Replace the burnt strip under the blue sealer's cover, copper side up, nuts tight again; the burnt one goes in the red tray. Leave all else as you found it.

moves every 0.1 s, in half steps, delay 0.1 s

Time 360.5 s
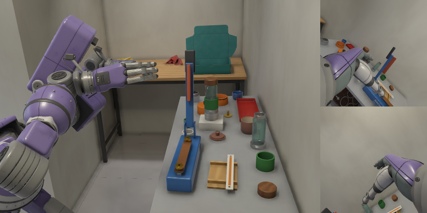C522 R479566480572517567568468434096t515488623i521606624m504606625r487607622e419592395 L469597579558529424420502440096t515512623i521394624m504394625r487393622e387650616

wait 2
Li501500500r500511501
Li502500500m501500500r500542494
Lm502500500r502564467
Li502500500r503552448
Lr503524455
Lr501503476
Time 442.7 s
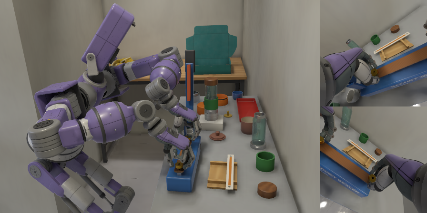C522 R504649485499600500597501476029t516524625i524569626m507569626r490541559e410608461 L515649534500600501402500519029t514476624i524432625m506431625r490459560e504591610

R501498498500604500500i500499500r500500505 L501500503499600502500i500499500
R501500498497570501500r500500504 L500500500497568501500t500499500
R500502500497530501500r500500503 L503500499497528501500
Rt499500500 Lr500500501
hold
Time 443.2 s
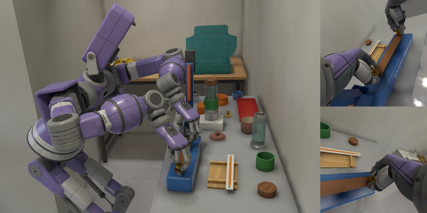C522 R504649485501600500565499424028t516525625i524568626m507569626r490540566e423605464 L515649534500600500430500571028t515475624i524431625m506432625r490460565e508595627

Rt499502500i500498500m500498500 Lt500499500i500502500m500502500
R502500501502498501500t500506500i500494500m500494500 L502502501500498500500t500495500i500505500m500505500
R500500500502496501500 L500502500500496500500
R501500498500492500500t500501500i500494500m500494500 L498500499502492501500t500501500i500505500m500505500
R501502498500488500500t501504499i499498499m500498499 L500500500500486500500i500505500m500502500
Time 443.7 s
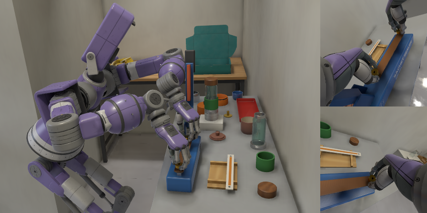C522 R504649485500600500567500426022t515527625i524564626m507565626r490540566e423605464 L515649534500600500428500570022t515473625i524436625m506436625r490460566e508596627

R500502500500478500500t501510497i499496498m499497498r500500499 L501500498500478500500i500505500m501500500
R499500502500466500500t501517495i499495498m499496497r500500497e471498494 L500500500500468500500t500496499i499501499m500502499e498496486
R498500499500442500500t501517495i499493498m500494498 L500500500500442500500t501490498i499503498m500504498r500499498e489482452
R500498500500414500500r500500497 L500500500502414501500t501488497i499504498m500506497r500500497
R501498498500402500500t500515496i499492498m500494498r500500497 L498498499503402499500t501490498i499506498m500505498
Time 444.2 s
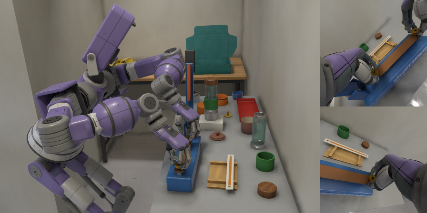C522 R504649485499600500589501455019t516529624i524564625m506564625r490540563e416606462 L515649534499600500408500538021t515473624i524438625m506437625r490460565e507594620

R501498498501402498500t499514496 L500496500501402498500t502489498m500506498r500500497e474494415
R501496498503402499500r500500497 L500496500501402498500t502488497i498507498r500500497
R501496498503402499500 L501496498501402498500t502486497m499508497e464498416
R500496500501402498500r500501497 L501496498500404500500t502487497m499507497r500499497
R500494500501398498500 L500494500500400500500e463514427
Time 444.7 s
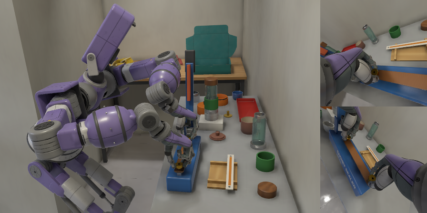C522 R504649485499600500590501543019t516529624i525564626m506563625r490540559e410609461 L515649534500600500413500451020t514472624i524438625m506437625r490460561e500592598

R500494500501414498500 L498494499500416500500t503487496r500499497e466508444
R500494500501456498500r500501498 L498494499501458498500r500499497
L498494499501488498500
hold
hold
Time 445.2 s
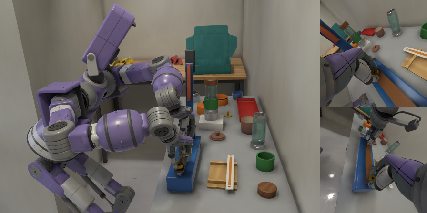C522 R504649485501600500560499580019t516530624i525564626m506564625r490542556e419610463 L515649534500600501446500416019t515471624i524437625m505437625r490458556e494595586

R498500499 L500500500500500500500
hold
Rt498513496r500501500 L498498499
R500498500 Lt501488497i499508498r500499499
R500500500 L500500500
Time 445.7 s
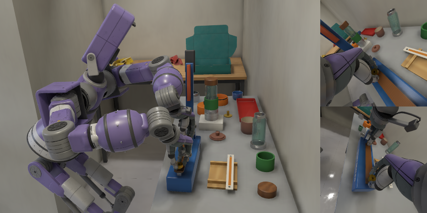C522 R504649485501600500560499580019t515530624i525564626m506564625r490543556e419610463 L515649534500600501446501416019t515471624i524437625m505437625r490458556e494595586

hold
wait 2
R500498500500504500500t499510497i498494498m500495498 L498498499500504500500t500491498i499506498m500506498
R500496500499510502500t500503499i499498499m500498499 L498496499500510500500t500497499i500502499m500502499
R500496500499524502500t500499500i500501500m500501500 L498496499498526499500t500501500i500499500m500499500
R500498500500542500500i501501500m500501500 L500498500497542501500t500501500i500499500m500499500
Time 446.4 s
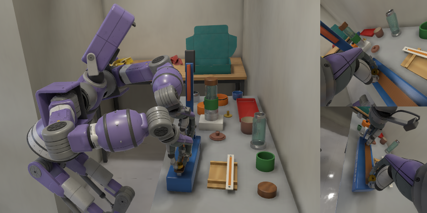C522 R504649485500600500563500578020t515529624i524564625m506564625r490543556e419610463 L515649534500600501443501418020t515472624i524437626m505437625r490457555e494594587

R498498499500566500500t500499500i500502500m500502500 L500500500499566502500t500502500i500498500m500498500e527496543
R498502499500586500500t500498500i500502500m500502500 L501500498500588500500t500503500i500498500m500498500
R500502500500596500500i500503500m500503500 L500502500500596500500t500503500i500498500m500498500e529478571
R499500502501596498500 L499502502500594500500t500501500
R500500500501594498500i500502500r500500501 L500500500500594500500i500497500m500498500r500501503
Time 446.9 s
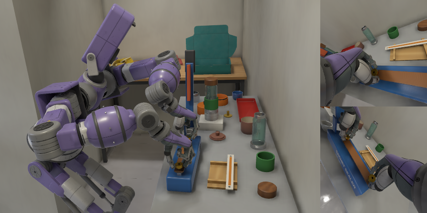C522 R504649485499600500597501524026t514526624i525567626m506567626r490543556e410609461 L515649534500600500405500470026t515475624i524434626m505434626r490457555e501591600

R502504501500600500500i499501500r500498505e530486502 L502502501499600502500t500499500r500502506
R504500500500584500500t501500500i499500500r500499505 L502502501499582502500m501499500r500503507e524522575
R503498499500544500500r500499505 L502500501500540500500i499500500r500502506
R499502497500514500500r500499505 L500500500500510500500r500501505
Rr500499504
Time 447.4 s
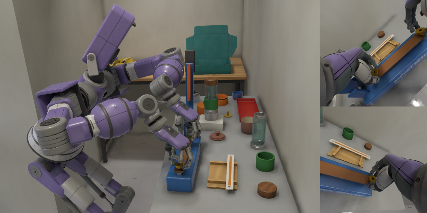C522 R504649485500600500588500453028t515526624i524569626m506569626r490542561e415607462 L515649534500600500409500541029t515475624i524431626m506432626r490460563e506593619

Rr500499503
Rt500505500i500494500m500494500r500499502 Lt500496501i500506500m500506500
R500500500500496500500 L500502500500496500500
R500500500500492500500t500502500i500494500m500494500r500500501 L500500500500494500500t500495500i500506500m500506500
R500500500500490500500t500499500i500496500m500494500 L501500498500490500500t500497499i500502499m500502499
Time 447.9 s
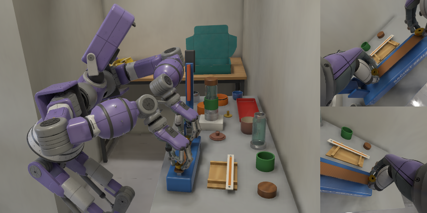C522 R504649485500600500588500453023t515527625i524565626m506564626r490540566e415607462 L515649534500600500408500540023t515473625i524436626m506435626r490460566e506593619

R500500500500484500500t500504499i499497499m500498499 L500500500500482500500t501492498i500504499m500504498
R500500500500472500500t500511497i499495498m500497498r500500498 L500500500500472500500t502486496i499506498m500506497r500500497
R498498499502454501500t501516496i499493498m500495497r500500497e478500495 L500498500500454500500t502483495i499507498m499508497
R498498499502428501500t501516496i499492498m500494497r500500497 L501498498500428500500
R500498500500410500500m500493497r500500497 L501498498500412500500t503484496i499507498r500500497e473496421
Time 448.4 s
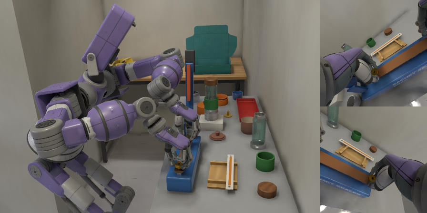C522 R504649485500600500597500476020t516529624i524564626m506563626r490540565e411608461 L515649534500600500402500517020t514472624i524437625m506436625r490460563e505592613

R500496500500406500500t500514496i498491497r500500497 L500496500501406498500e466494417
R500496500501404498500r500500497 L500496500501404498500r500500497
R500496500501400498500r500500497 L500494500500400500500e466516426
R500498500500400500500e562500512 L500494500500400500500m500508497r500499497e461512428
R500498500501434498500r500501497 L500498500502436501500
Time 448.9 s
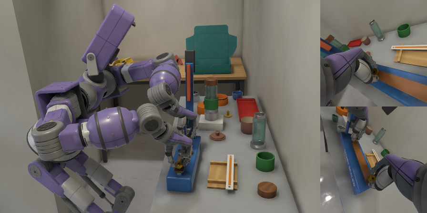C522 R504648485499600500581500559019t515529624i524563626m506563625r490540560e414610462 L515648534500600499424500435019t515471624i524437626m506437626r490460560e497594592

R499498502501472498500 L500498500500474500500
R499500502 L498500499r500499498
Rt502514496r500501499
L500500500
R499488497 L500488500t502485496i498508497r500498499e495484497
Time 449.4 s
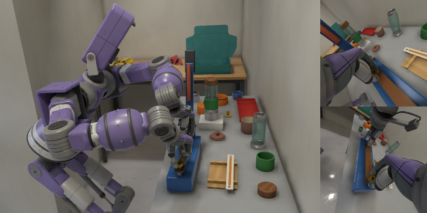C522 R504648485500600501560499580019t515529624i524563626m506563625r490541557e420610463 L515648534500600500447500415019t515471624i524437626m506437626r490458556e494595586

R498476495498502499500r500501499 L496476503500502500500e494474503
R493476478498508499500 L478476511e498470512
R489484456500514500500 L458484521500504500500e503470520
R484492435500518500500 L441494528e509478527
R481498423500522500500 L432498537500504500500e510480528
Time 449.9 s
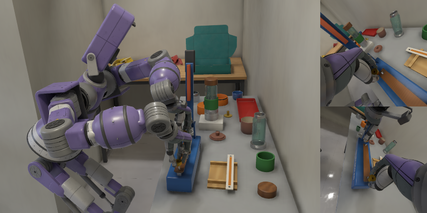C522 R503644480500600500564500577019t515529624i524563626m506563625r490543556e418609462 L510644536500600500445500417019t515471625i524437625m506437626r490457555e493589589

R477504414499526502500 L433498555500506500500e515476541
R476512411499526502500 L447498576502506501500e516468556
R482538426500526500500 L476498591502506501500e510450573
R487568446500526500500 L504500597501506503500e506446584
R491580469498524499500 L525500599501504503500e512464594
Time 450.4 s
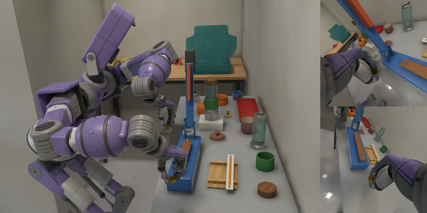C522 R498647458500600501580500560019t515529624i524563626m506563625r490543556e411610461 L496644553501600500440500420019t515471625i524437625m506437625r490457555e497580602

R497576487498520499500 L537500598501504503500e518486600
R499568497500514500500 L543504596502506501500
R500556500 L544510593502506501500
R500538500 L535536572500506500500
R500526500 L525566551500506500500
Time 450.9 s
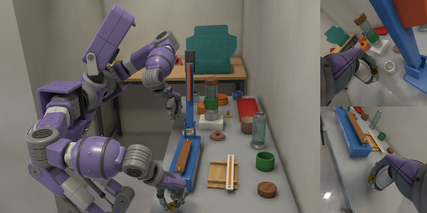C522 R496667454500600501588500547019t515529624i524563626m506563625r490543556e407615461 L505645579500600500436500423019t515471625i524437625m506437625r490457555e501576630

R500514500 L514580530503506499500
R500504500 L507578513e516534495
L501564503500502500500
L499554502
L500540500
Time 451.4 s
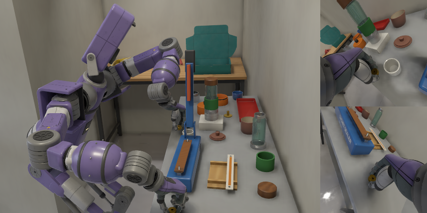C522 R496670454500600500588500547019t515529624i524563626m506563625r490543556e407616461 L508664587500600500433500426019t515471625i524437625m506437625r490457555e505586634

L500528500
L501512498
L500504500
hold
hold
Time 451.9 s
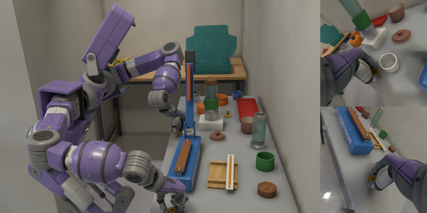C522 R496670454500600500588500547019t515529624i524563626m506563625r490543556e407616461 L508670587500600500433500426019t515471625i524437625m506437625r490457555e506590633

Rt501508498i499495499m500496499
Rt500501500i500499500m500499500
Rt500499500i500501500m500501500
Rt500499500i500502500m500502500 Lt501485496
Rt500498500i500502500m500502500
Rt500498500i500503500m500503500
Rt500493500i500508500m500508500r500499503
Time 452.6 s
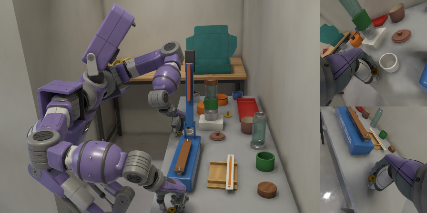C522 R496670454500600500588500547024t515527625i524566626m506565626r490543556e407616461 L508670587500600500433500426019t515471625i524437625m506437625r490457555e506590633

Rt500490500i500511500m500511500r500499505
Rt500492500r500499505
Rr500499506
Rr500499505
Rr500499504
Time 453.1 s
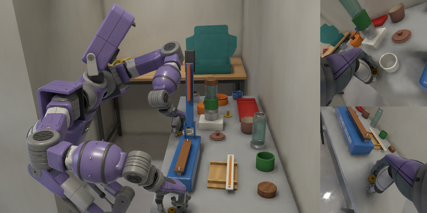C522 R496670454500600500588500547045t514517625i524577626m506576626r490541562e407616461 L508670587500600500433500426019t515471625i524437625m506437625r490457555e506590633

hold
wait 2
R500498500
R500492500
R500480500
R500466500498502499500
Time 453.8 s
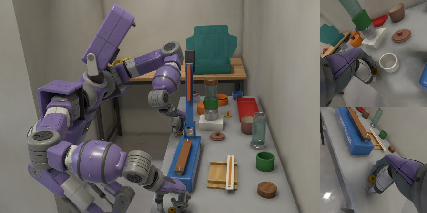C522 R496669454500600500588500547046t514516625i524577626m506576626r490540566e407616461 L508670587500600500433500426019t515471625i524437625m506437625r490457555e506590633

R500452500499506497500
R499438502498510495500
R501424507497516492500
R502416519497522489500
R506416537495526488500
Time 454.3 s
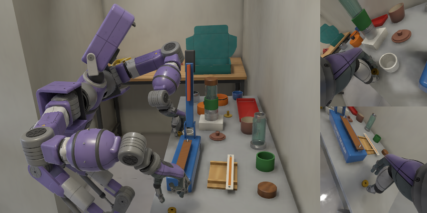C522 R497655455504600499592497540046t514516625i524577626m506576626r490540566e403613460 L508670587500600500433500426019t515471625i524437625m506437625r490457555e506590633

R513432558496526487500e475482501
R519464582496526487500
R522490597497526489500
R523500600502526496500
R525500603507528504500e549486501 Le499500502
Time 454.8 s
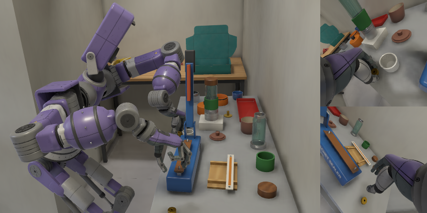C522 R500641472514599492598488517046t514516625i524577626m506576626r490540566e398610461 L508670587500600500433500426019t515471625i524437625m506437625r490457555e506590632

R527500600509528509500
R525498596508526511500
R524498593509524509500
R522506583509524509500
R517516567509520509500e563486517
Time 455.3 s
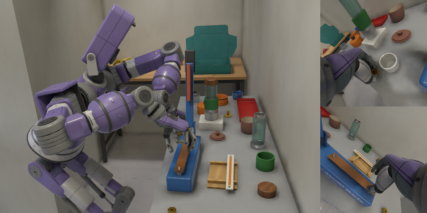C522 R507641499506600495599494492046t514516625i524577626m506576626r490540566e416605462 L508670587500600500433500426019t514471625i524437625m506437625r490457555e506590633

R512524547506516505500e546492515
R506530523504510505500e527500509
R503530508503506504500
hold
R500504500
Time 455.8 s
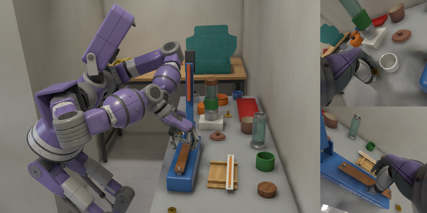C522 R509647510500600500598500479046t514516625i524577626m506576626r490540566e428604466 L508670587500600500433500426019t514471625i524437625m506437625r490457555e506590633

hold
hold
hold
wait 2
R500516500t501503499i500497499m500498499
R500530500t501508499i499495499m500496499r500500499
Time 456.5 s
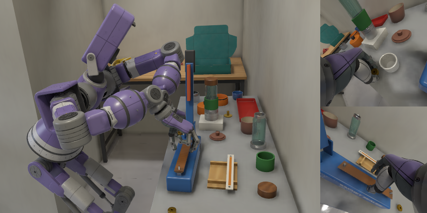C522 R509648510500600500598500479045t514517625i524577626m506576626r490540566e428604466 L508670587500600500433500426019t514471625i524437625m506437625r490457555e506590633

R500530500t501503500i500498500m500498500r500500501
R500522500t500499500i500501500m500501500
R500514500r500500501
Rt500498500i500501500m500501500
hold
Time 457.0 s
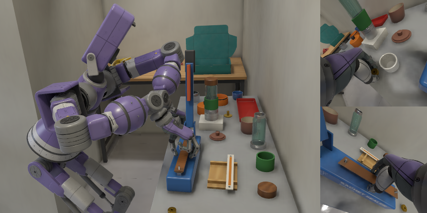C522 R509654510500600500598500479042t515519624i524575625m506575625r490540566e428607465 L508670587500600500433500426019t514471625i524437625m506437625r490457555e506590633

hold
Rt500504500i500495500m500495500
hold
Rt500504500i500495500m500495500
Rt500503500i500495500m500495500
Rt500503500i500495500m500495500
Rt500503500i500495500m500495500
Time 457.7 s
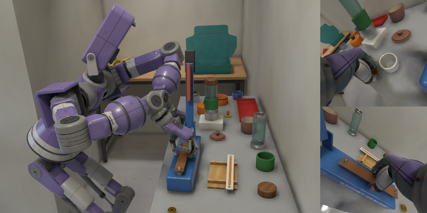C522 R509654510500600500598500479032t515523624i524569625m506569625r490540566e428607465 L508670587500600500433500426019t514471625i524437625m506437625r490457555e506590633

Rt500501500i500499500m500499500
Rt500507499i499497499m500497499r500500498
Rt501513497i499494498m500495497r500500497
Rt501514497i499493498m500494497r500500497
R500494500t501514497i499492498m500492497r500500497
R500486500r500500497
R500474500r500500497
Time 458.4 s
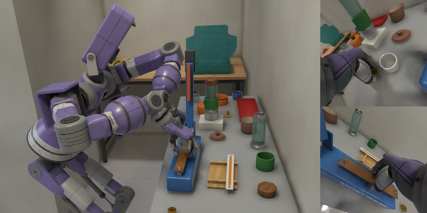C522 R509653510500600500598500479028t515525624i524567625m506567625r490540563e428607465 L508670587500600500433500426019t514471625i524437625m506437625r490457555e506590633

R500464500r500500497
R513462497
R538468492r500501497
R564480486e540488518
R584494481e552490525
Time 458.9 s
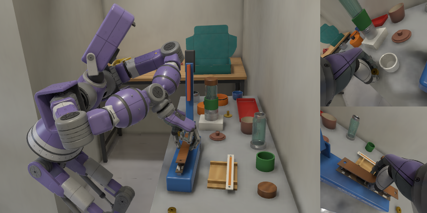C522 R513645509500600500598500479028t515524624i524567625m506567625r490541559e430604467 L508670587500600500433500426019t514471625i524437625m506437625r490457555e506590633

R586516481m499493498r500501499
R574544484
R553562489
R529564492r500501499
R513560497
